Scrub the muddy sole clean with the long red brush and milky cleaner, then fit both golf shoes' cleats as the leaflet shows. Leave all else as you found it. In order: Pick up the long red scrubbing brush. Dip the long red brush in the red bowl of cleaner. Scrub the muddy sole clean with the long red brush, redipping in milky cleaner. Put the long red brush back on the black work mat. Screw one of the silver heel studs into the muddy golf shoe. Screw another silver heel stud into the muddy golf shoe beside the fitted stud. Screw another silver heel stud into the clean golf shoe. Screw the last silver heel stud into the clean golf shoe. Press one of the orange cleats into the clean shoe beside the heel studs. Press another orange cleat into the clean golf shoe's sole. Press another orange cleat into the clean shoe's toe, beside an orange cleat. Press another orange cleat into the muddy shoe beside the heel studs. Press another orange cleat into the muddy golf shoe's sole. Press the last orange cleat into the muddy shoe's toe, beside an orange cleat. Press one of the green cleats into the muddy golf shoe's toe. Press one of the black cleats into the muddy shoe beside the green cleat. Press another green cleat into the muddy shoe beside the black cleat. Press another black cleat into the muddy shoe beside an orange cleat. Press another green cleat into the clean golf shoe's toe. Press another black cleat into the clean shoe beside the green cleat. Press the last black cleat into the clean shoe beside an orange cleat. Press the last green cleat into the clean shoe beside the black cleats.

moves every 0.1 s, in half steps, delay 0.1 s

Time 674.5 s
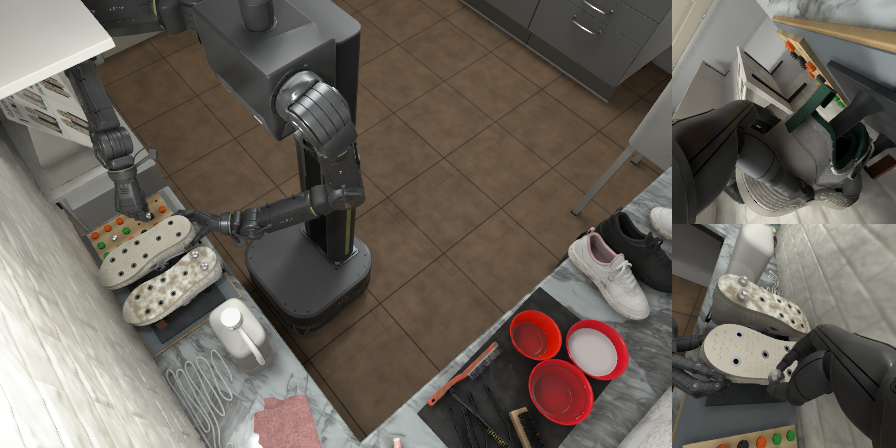C561 R382763400504600503521502402007t513524604i513551605m506537553r492534548l482534544e349680477 L395787401422493437563500422066t513506604i518430606m504426606r490424602l477426592e508750416

R551502464500466498500e513478425
R533500477500478500500e510492454
Re505502480
L500498500
hold
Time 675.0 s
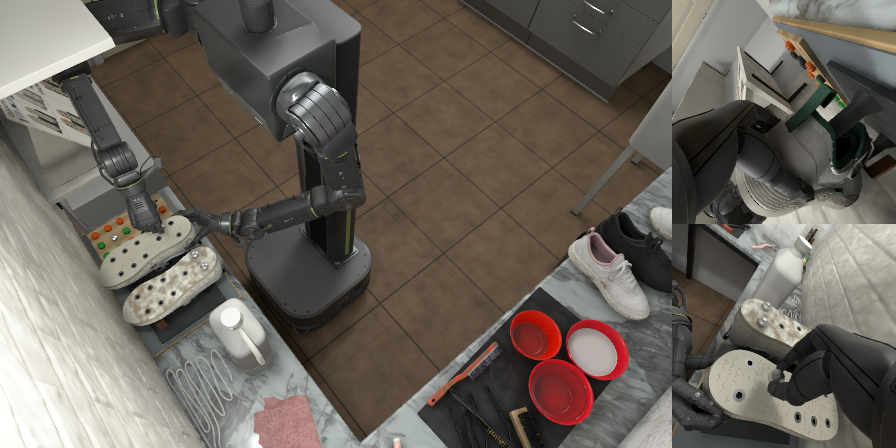C561 R390764394504600504540502408007t513524604i513551605m506537553r492534548l482534544e351678468 L395787401422493438563500422066t513506604i518430606m504426606r490424602l477426592e508750416

hold
Lt497467502
hold
hold
R504500502
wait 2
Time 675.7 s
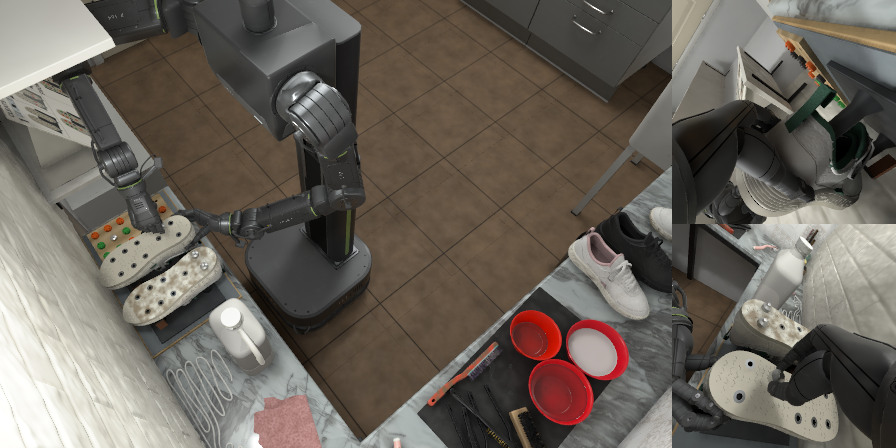C561 R390764394504600504540502408007t513524604i513551605m506537553r492534548l482534544e351678468 L395787401422493437563500422066t513507604i518430606m504426606r490424602l477426592e508750416

hold
R526508499500500498500
R546518496502500498500t502513497i501490497m500501499r500501499l500501499
R552532496
R542536498
R524532499
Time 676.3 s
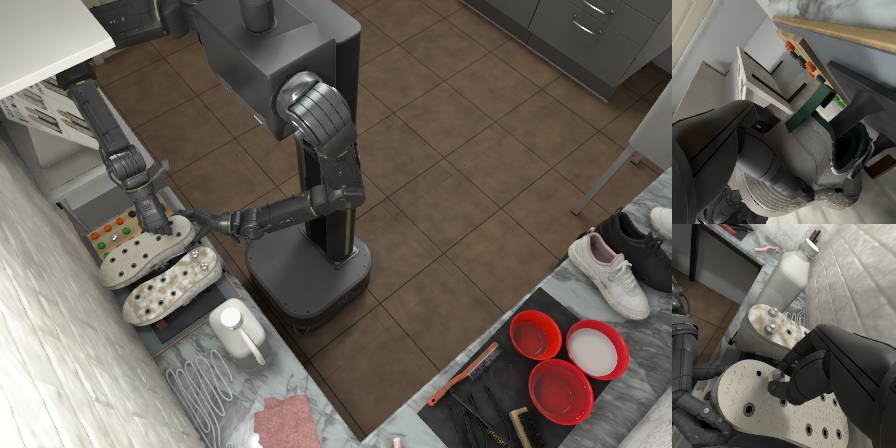C561 R397767394504600505540502408007t513525604i513552605m506538553r492535547l482535543e352685466 L395787401422493437563500422066t513507604i518430606m504426606r490424602l477426592e508750416

R512522502t502511497i502488496r499501500 Lt498467502m499515497l501500500
hold
hold
hold
hold
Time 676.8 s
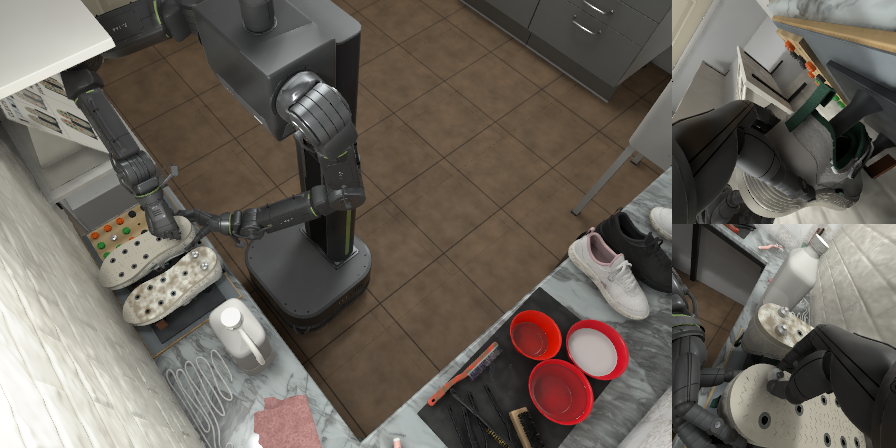C561 R399771394504600504540502408007t514525604i513551605m506538553r491536547l482535543e352688466 L395787401422493437563500422066t514507604i517430606m503426606r490425602l478426592e508750416

Rt500500499i500500499m500500501r500500501l500500501
Rt500495500i500505500m500500502r500499502l500499502
Rt497496500i503504500m500500503
Rt492498500i507502500r500499502
Rt488503500i511497500m500500502r500500502l501500501
Rt489505500i511495500l501500501
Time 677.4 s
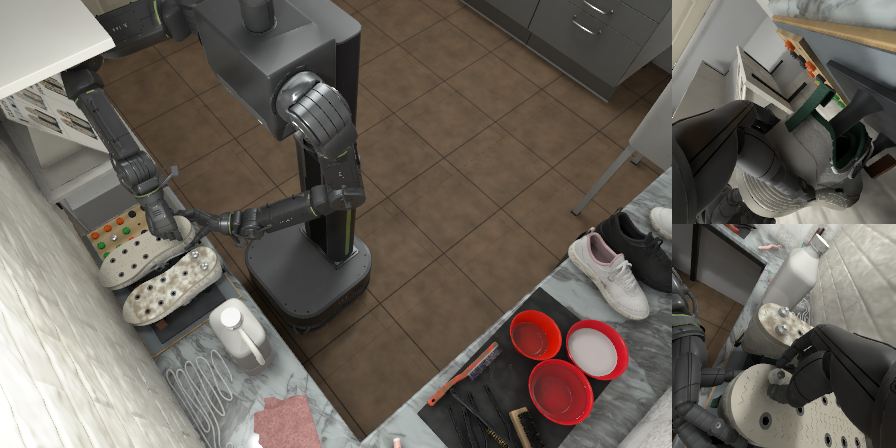C561 R399771394505600504540502408012t507521604i519555605m506538556r491535550l482534545e352688466 L395787401422493437563500422066t514507604i517430606m503426606r490425602l478426592e508750416

Rt495507500i505493500m500500501l501500501 Lt496467502r501505500l499500500
Rt503510499i498490498m500500501r500500501l500500501
Rt509513498i494487496
Rt512510499i494489497l500500501
Ri495491497m500500501
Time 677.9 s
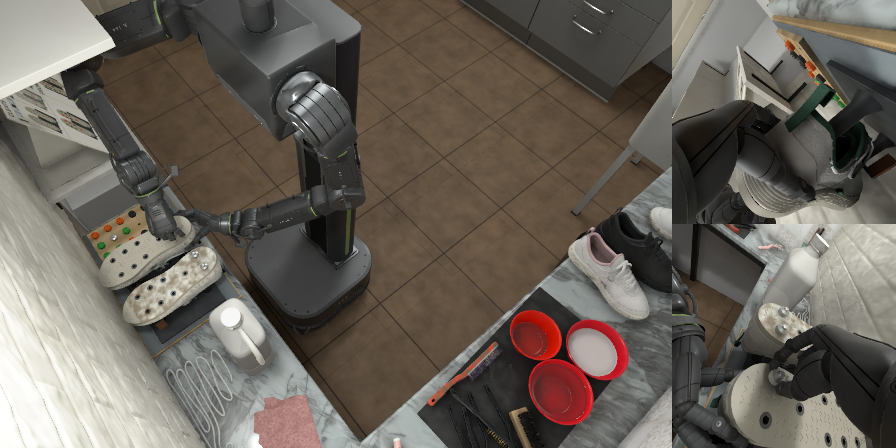C561 R399771394505600504540502408001t504528604i523546605m506538557r491535551l482534546e352688466 L395787401422493437563500422066t514507604i517430606m503427606r490425602l477427592e508750416

Rr500500501
Rt510510497i495491495
Rt511511496i495490495
Ri495490495 Lt495467502m501515498l500499500
Rt511513496
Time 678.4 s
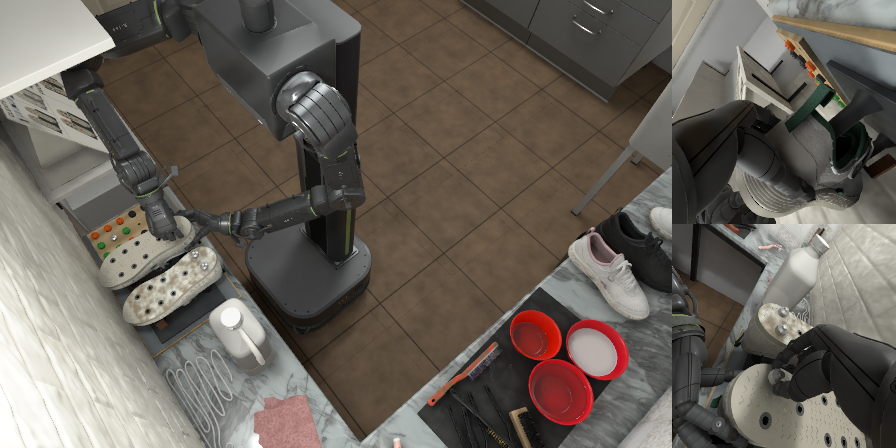C561 R399771394505600504540502408005t508525605i519549605m506538558r491535552l482534547e352688466 L395787401422493437563500422066t514507604i517430606m503426606r490425602l477427592e508750416

Ri497488496
hold
Rt505501499i497501500
Rt504498500i498503500
Rt503496499i498505499
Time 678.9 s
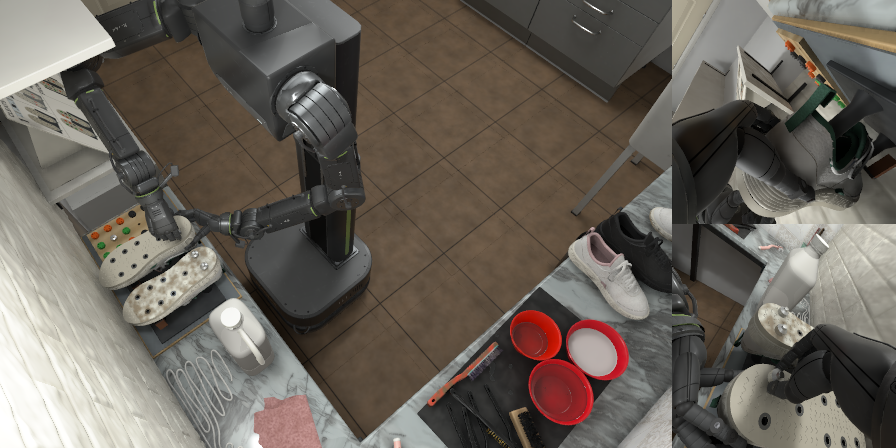C561 R399771394505600504540502408009t514523605i514552606m506538558r491535552l482534547e352688466 L395787401422493437563500422066t513507604i517430606m503426606r490425602l477426592e508750416

Rt500497500i500504500
Rt494499500i505503500
R502500500t488502500i510499500
Rt487505500i512495500
Rt491507500i508494500
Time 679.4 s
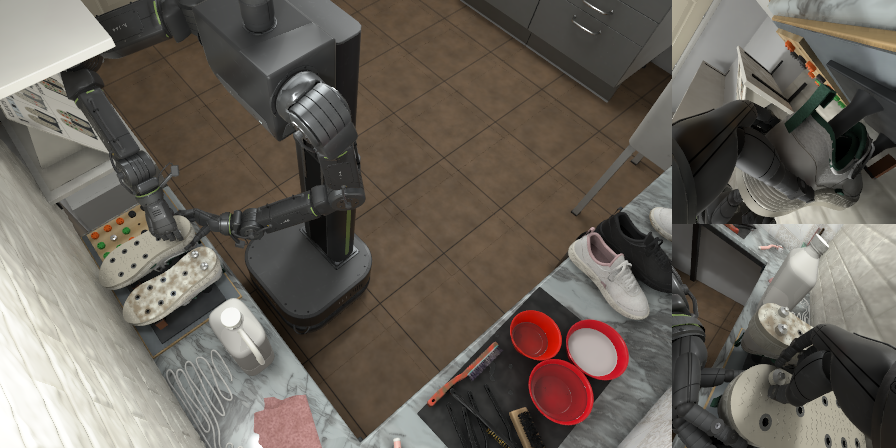C561 R399771394505600504540502408011t505522605i522554606m506538558r491535552l482534547e352688466 L395787401422493437563500422066t513507604i518430606m503426606r490425602l477426592e508750416

Rt499509500i501491499
Rt507512499i495488497
Rt510514497i493486495
Rt511509498i495491497
hold
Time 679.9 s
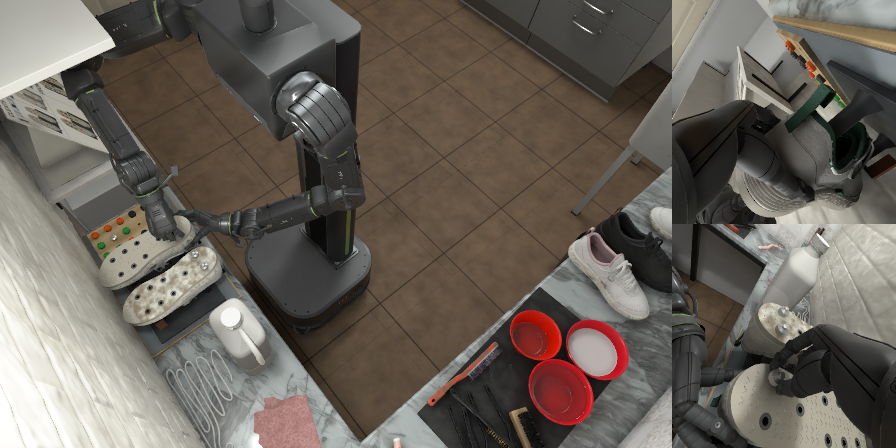C561 R399771394505600504540502408001t503529605i522546605m506538558r491535552l482534547e352688466 L395787401422493438563500422066t513507604i517430606m503426606r490425602l477426592e508750416

Rt512509498i496492496
Rt511511497i496491496
Rt511512496i495491495
Rt511513495
Rt511514495i496490495
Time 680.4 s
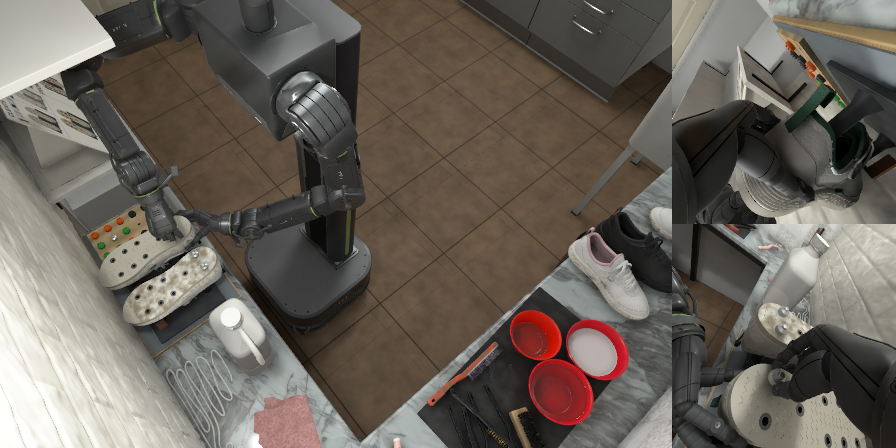C561 R399771394505600504540502408006t508525605i518549605m506538558r491535552l482534547e352688466 L395787401422493437563500422066t513507604i517430606m503426606r490425602l477426592e508750416

Lt497467502m501515497r500505500
Ri499488496
Rt504500500i497503501
Rt504497500i498505501
Rt503496500i499505500
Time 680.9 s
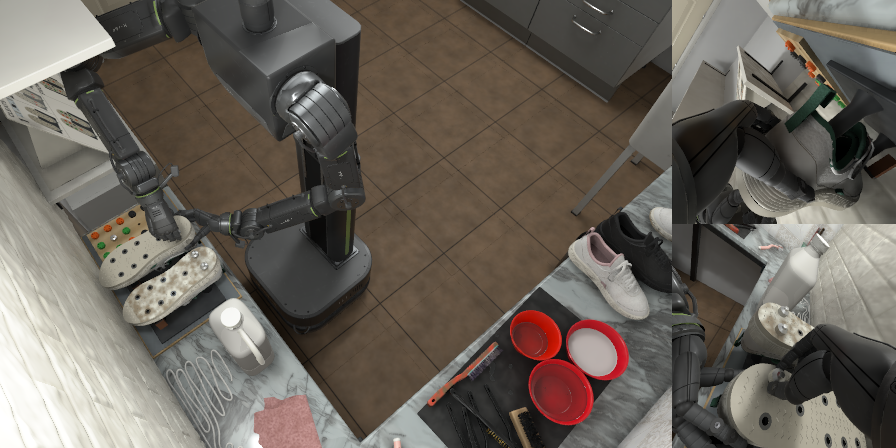C561 R399771394505600504540502408010t514523605i513552606m506538558r491535552l482534547e352688466 L395787401422493437563500422066t513507604i518430606m504426606r490425602l477426592e508750416

Rt498498499i503504499
Rt490500499i508501499
Rt487504500i512497500
Rt488505500i511495500
Rt496508500i504492499
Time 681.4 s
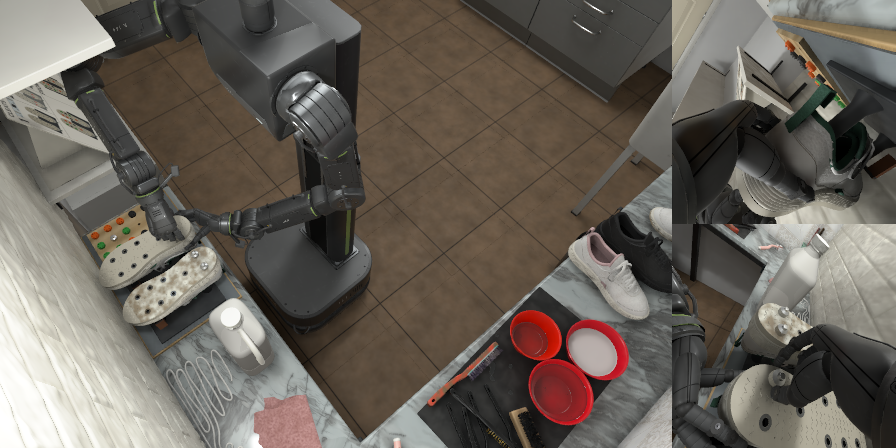C561 R399771394505600504540502408010t503523605i524553605m506538558r491535552l482534547e352688466 L395787401422493437563500422066t513507604i518430606m504426606r490425602l477426592e508750416

Rt504511499i497489498 Lt498467502m500515497
Rt510514498i493486496
Rt511510499i494490497
Rt511509499
Rt511510498
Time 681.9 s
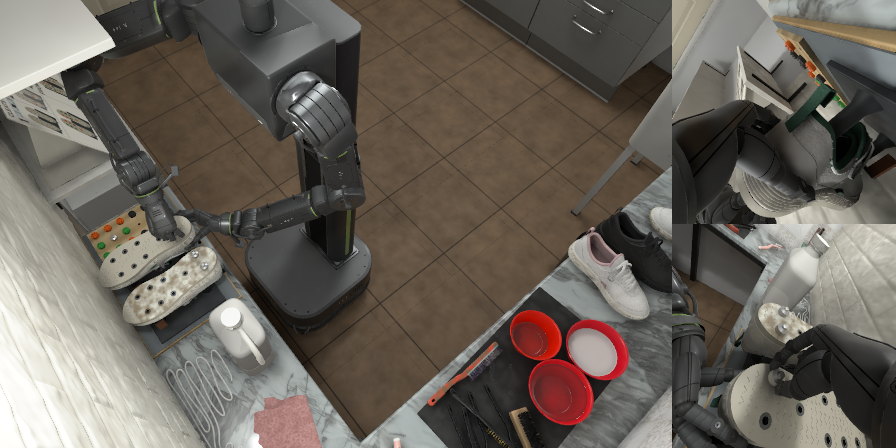C561 R399771394505600504540502408003t505527605i522547605m506538558r491535552l482534547e352688466 L395787401422493437563500422066t514507604i518430606m504426606r490425602l477426592e508750416

Rt511511497i496491496
Ri495491495
Rt511513496i495490495
hold
Rt510515495i498489496
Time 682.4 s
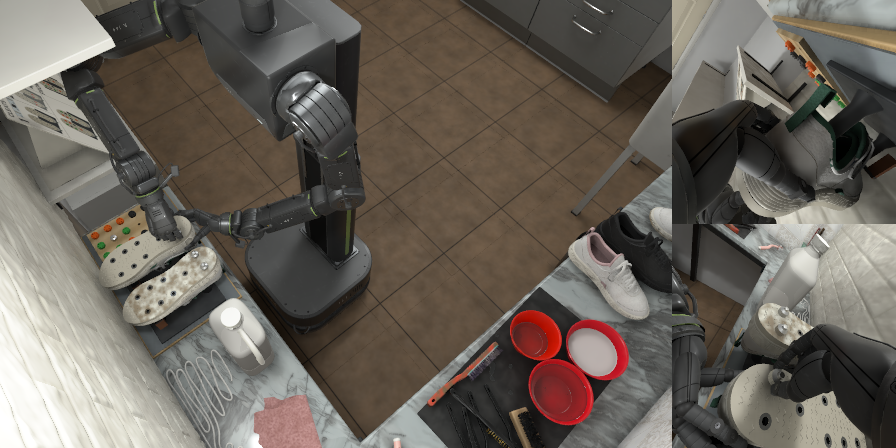C561 R399771394505600504540502408007t510524605i516550605m506538558r491535552l482534547e352688466 L395787401422493437563500422066t513507604i518430606m504426606r490425602l477426592e508750416

Ri499488496
Rt504501499i497502500
Rt503498499i498504500
Rt502496499i498505500
Rt499497500i501504500
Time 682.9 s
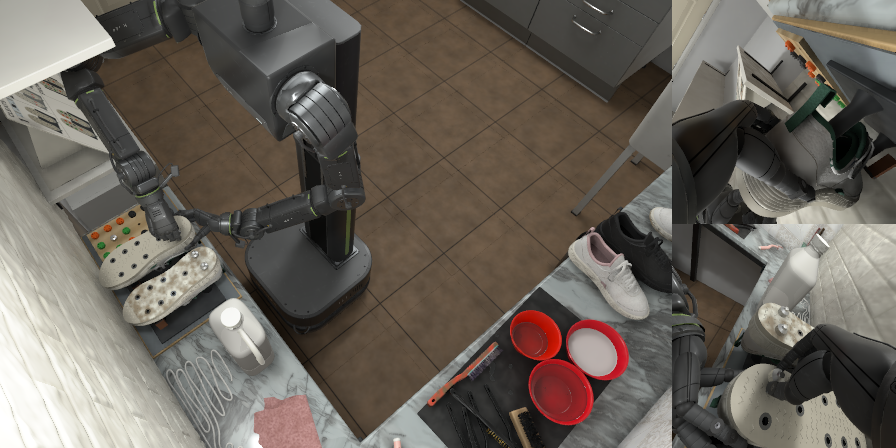C561 R399771394505600504540502408011t515522604i513554605m506538558r491535552l482534547e352688466 L395787401422493437563500422066t514507604i518430606m504426606r490425602l477426592e508750416

Rt493499500i506502500
Rt488503500i511498500
Rt487506500i512495500
Rt493507500i507493500
Rt501510499i500491498
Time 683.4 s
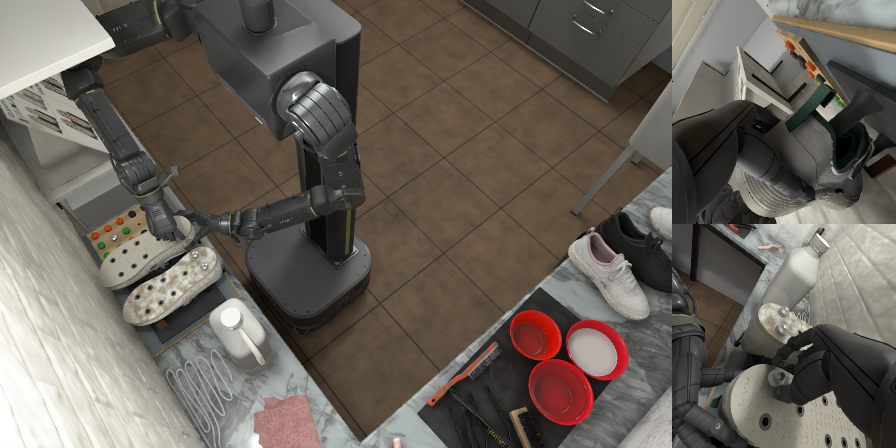C561 R399771394505600504540502408007t501525605i525552606m506538558r491535552l482534547e352688466 L395787401422493437563500422066t514507604i518430606m504426606r490425602l477426592e508750416

Rt508513498i494487496
Rt510513498i493487496
Rt511509499i495491497
hold
Rt511509498i496492496
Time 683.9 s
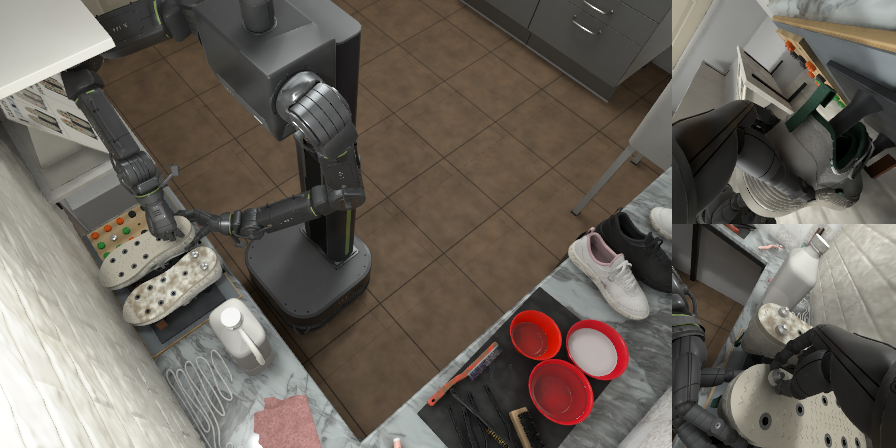C561 R399771394505600504540502408002t505528605i522547605m506538558r491535552l482534547e352688466 L395787401422493437563500422066t514507604i518430606m504426606r490425602l477426592e508750416

Rt511510497i495491496
Rt511512496i495491495
Rt511513495
Rt510514495i497489495
hold
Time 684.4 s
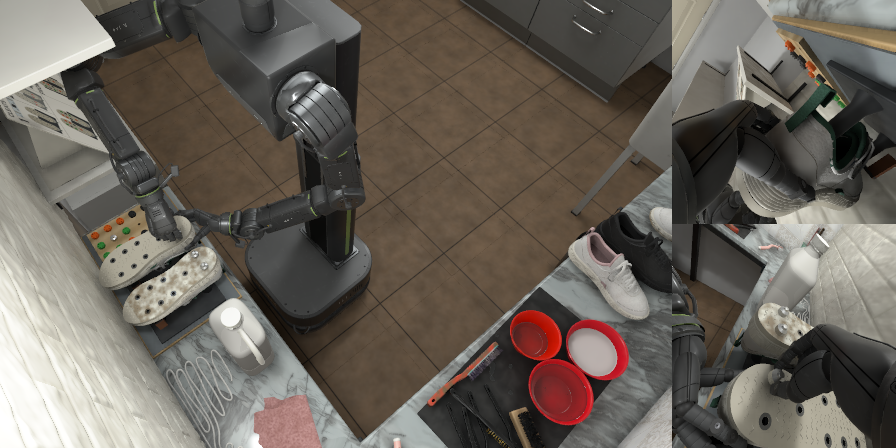C561 R399771394505600504540502408007t510524605i516550605m506538558r491535552l482534547e352688466 L395787401422493437563500422066t514507604i518430606m504426606r490425602l477426592e508750416

hold
Rt503499500i499503501
Rt502496500i499506501
Ri499505500
Rt496498500i504503500
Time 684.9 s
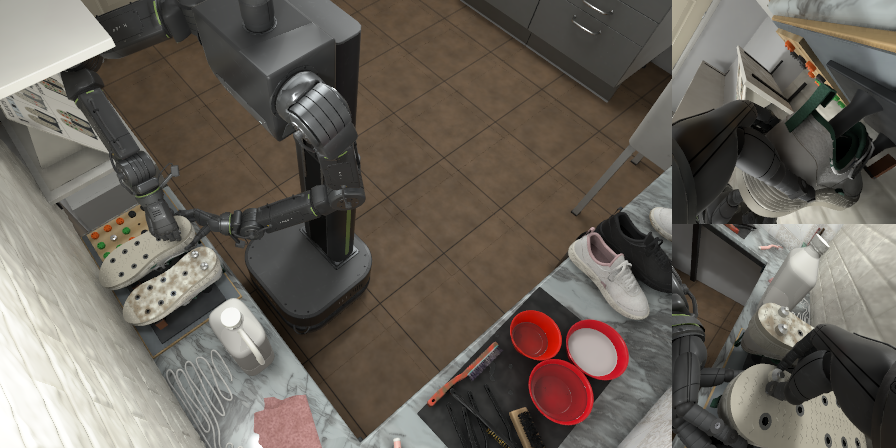C561 R399771394505600504540502408012t515521605i513555606m506538558r491535552l482534547e352688466 L395787401422493437563500422066t514507604i518430606m504426606r490425602l477426592e508750416

Rt490501500i510499500
Rt486505500i512496500
Rt490507499i510494499
Rt497509499i502492499
Rt506511498i496489497
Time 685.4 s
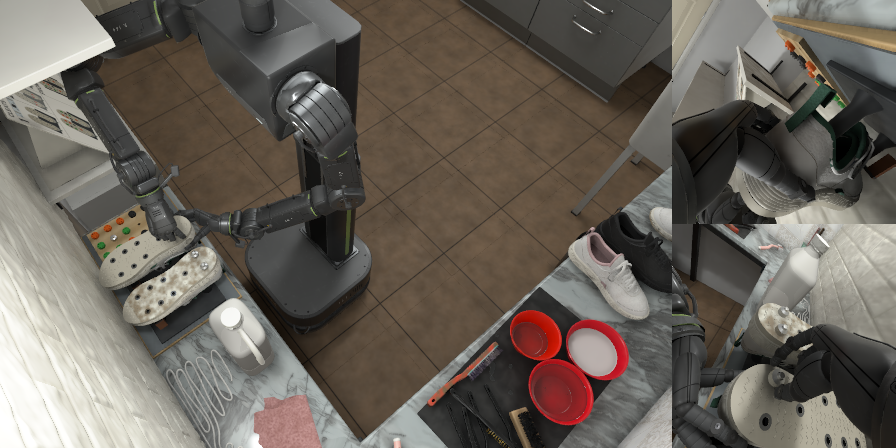C561 R399771394505600504540502408005t501526604i525550605m506538558r491535552l482534547e352688466 L395787401422493437563500422066t514507604i518430606m504426606r490425602l477426592e508750416

Rt510513498i493487496 Lt496467502r501505500
Rt512509499i495491497
hold
Rt511509498i496491496
Rt511511497i495491496
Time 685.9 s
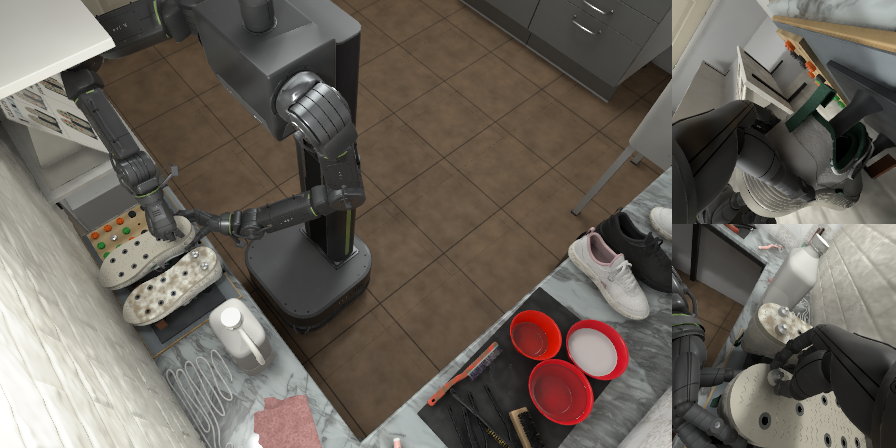C561 R399771394505600504540502408003t505527605i522547605m506538558r491535552l482534547e352688466 L395787401422493437563500422066t514507604i518430606m504426606r490425602l477426592e508750416

Rt511511496
Rt511512496i495490496
Rt510514495
Rt509515495i497489495
Rt508515495
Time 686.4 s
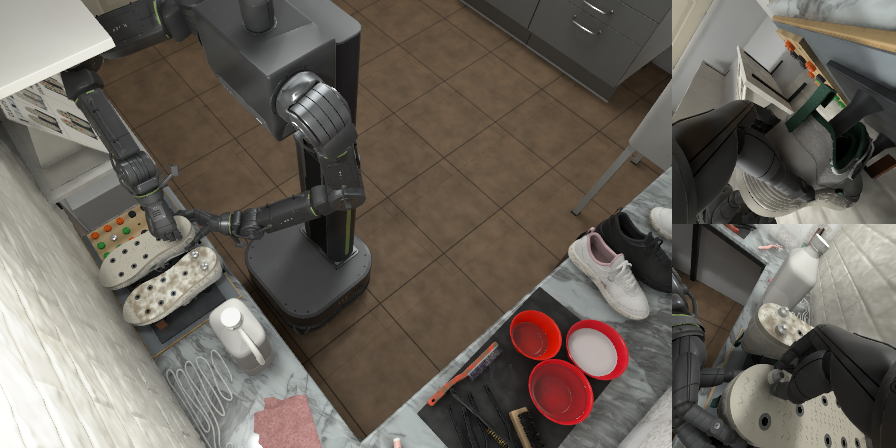C561 R399771394505600504540502408007t511524605i515550606m506538558r491535552l482534547e352688466 L395787401422493437563500422066t513507604i518430606m504426606r490425602l477426592e508750416

Rt505500500i498502500
Rt504497499i499505500
Ri499505500
Rt498498500i502504500
Rt491500500i507501500
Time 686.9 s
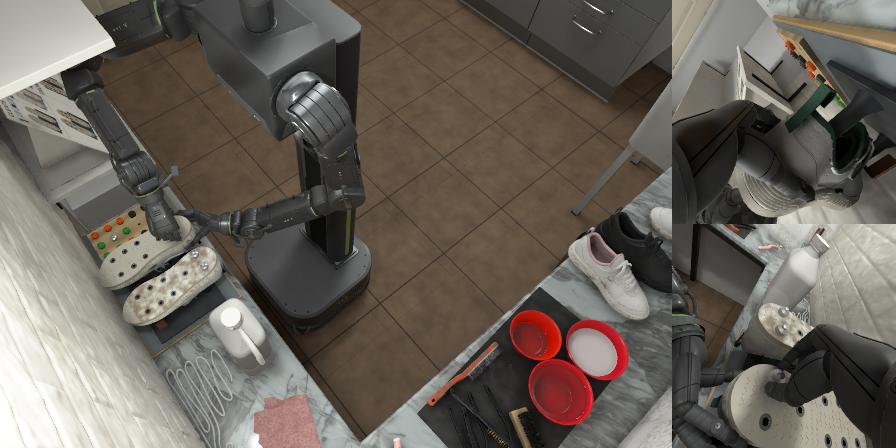C561 R399771394505600504540502408013t515521604i513555605m506538558r491535552l482534547e352688466 L395787401422493437563500422066t513507604i518430606m504426606r490425602l477426592e508750416

Rt487503500i512497500
Rt487505500i511495500
Rt494507500i506493500
Rt502510499i498490498
Rt509513498i494487496
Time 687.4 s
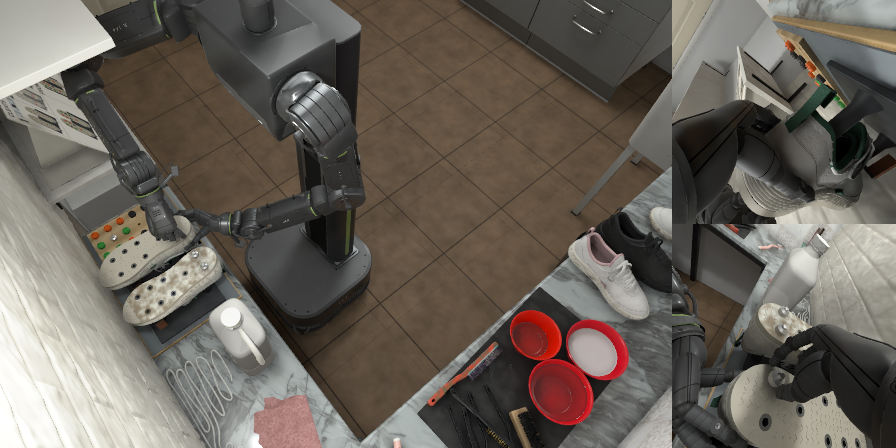C561 R399771394505600504540502408004t502527604i525548605m506538558r491535552l482534547e352688466 L395787401422493437563500422066t513507604i518430606m504426606r490425602l477426592e508750416

Rt512510499i494489496
hold
Ri495492497
Rt511510497i495491496
Rt511511497i495491496
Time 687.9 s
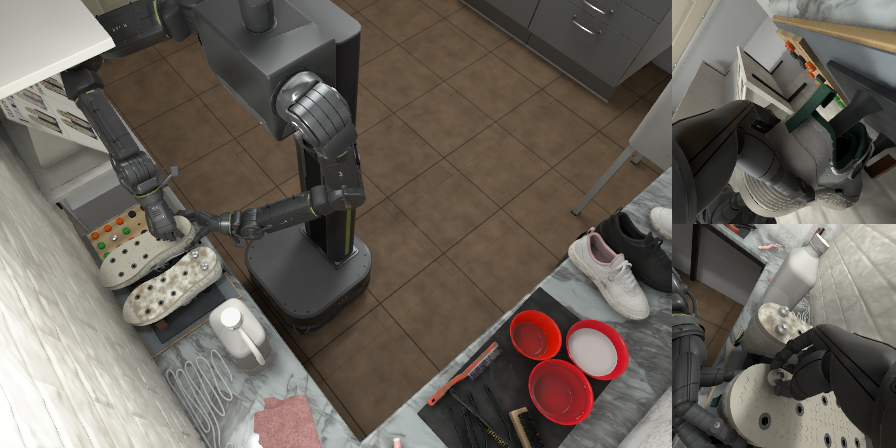C561 R399771394505600504540502408004t505526605i520547605m506538558r491535552l482534547e352688466 L395787401422493437563500422066t513507604i518430606m504426606r490425602l477426592e508750416

Rt512512496
Rt511513496i496490496
Rt510514495
Rt509515495
Rt505501499i498502500
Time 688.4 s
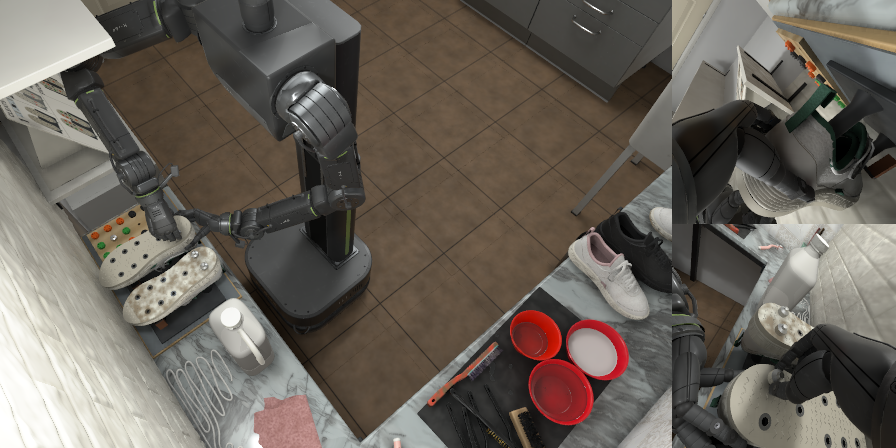C561 R399771394505600504540502408007t511524605i514550606m506538558r491535552l482534547e352688466 L395787401422493437563500422066t513507604i518430606m504426606r490425602l477426592e508750416

Rt504499500i498504500
Rt503497500i498506500
Rt501497500i500504500 Lt498467502
Rt494499500i505502500
Rt489502500i510498500
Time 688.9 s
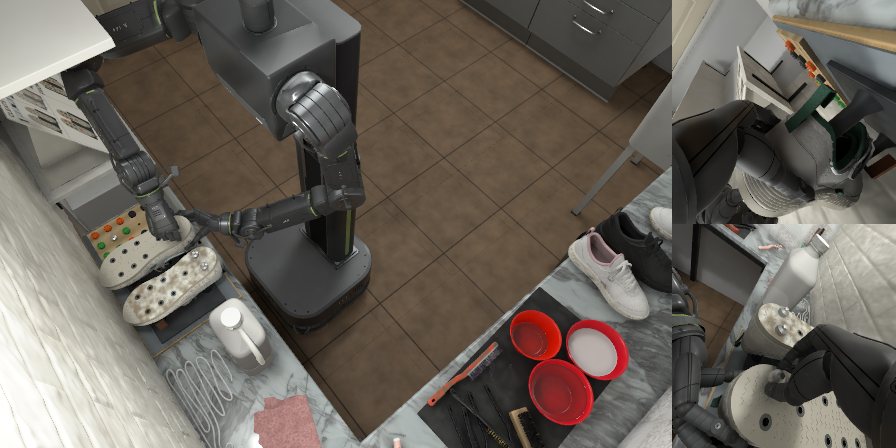C561 R399771394505600504540502408014t514520605i514555606m506538558r491535552l482534547e352688466 L395787401422493437563500422066t513507604i518430606m504426606r490425602l477426592e508750416

Rt486505500i512495500
Rt491507499i508494499
Rt499509499i501492498
Rt507512499i495488497
Rt510514498i493487496
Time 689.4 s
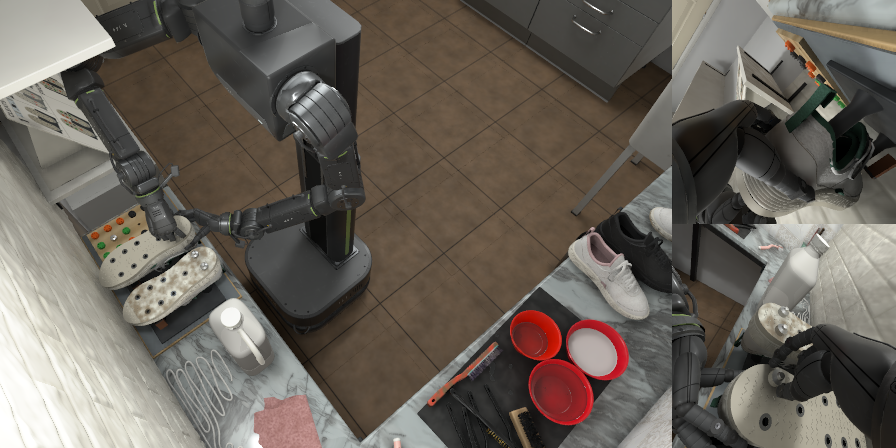C561 R399771394504600504540502408002t502528604i523547604m506538558r491535552l482534547e352688466 L395787401422493437563500422066t514507604i518430606m504426606r490425602l477426592e508750416

Rt511509499i495491498
Rt511509498i496492497
Rt512509497
Rt511511497i496491496
Rt511512496i495490495
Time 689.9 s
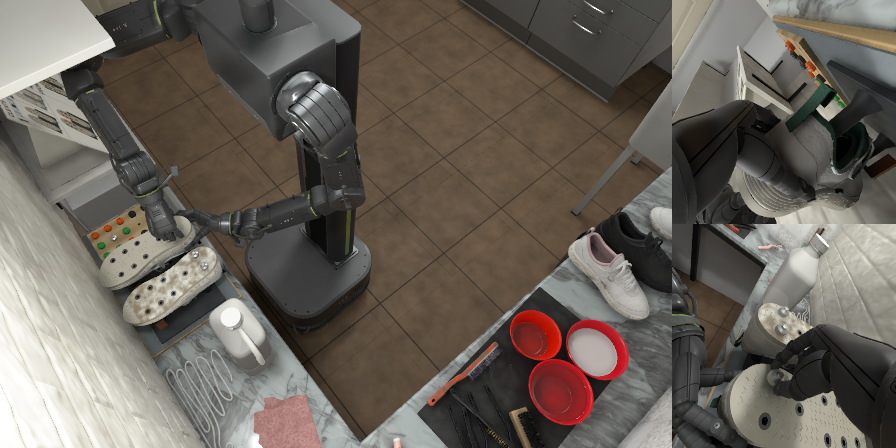C561 R399771394505600504540502408004t506526605i521548606m506538558r491535552l482534547e352688466 L395787401422493437563500422066t514507604i518430606m504426606r490425602l477426592e508750416

hold
Rt510514495i497489495
R502500502t509515495
hold
Rt504500500i498502500
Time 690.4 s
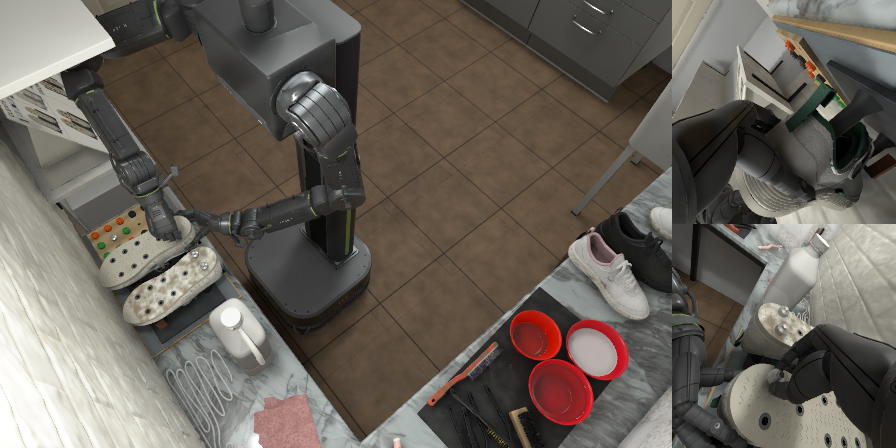C561 R398771394505600504540502408007t512524605i515550605m506538558r491535552l482534547e352688466 L395787401422493437563500422066t514507604i518430606m504426606r490425602l477426592e508750416

Rt504496500i498505500
Rt503496500i498505500
Rt497497500i502503500
Rt491500500i508500500
Rt487504500i512497500
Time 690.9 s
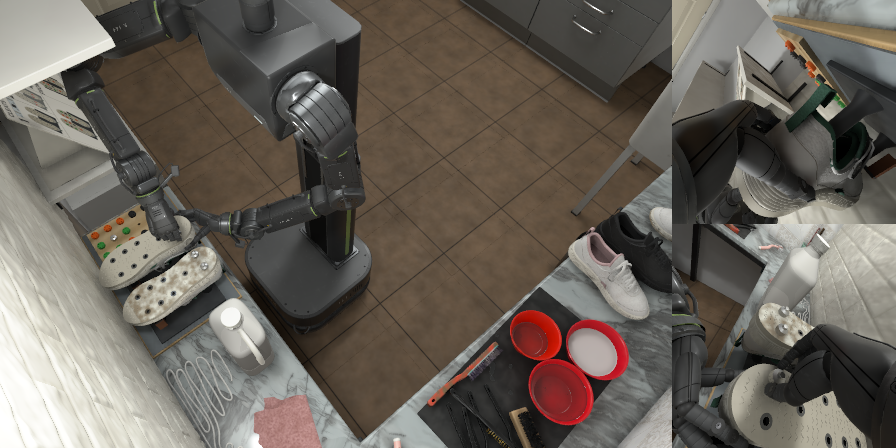C561 R399771394505600504540502408014t511520605i516555605m506538558r491535552l482534547e352688466 L395787401422493437563500422066t514507604i518430606m504426606r490425602l477426592e508750416

Rt488506500i511495500
Rt495508499i504493499
Rt504511499i497489498
Rt510514498i493486496
Rt512509499i494490497
